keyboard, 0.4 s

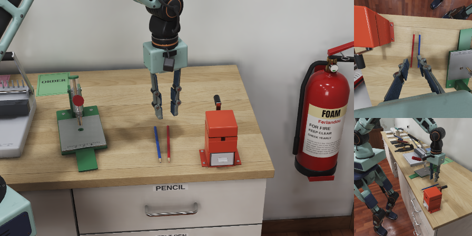R -37 698 1146, -1 100 1, -92 0 -38, 30. Camera 804, -1 54 84, 100 1 0

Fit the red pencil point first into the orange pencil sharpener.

> d3 f49 w11 e18
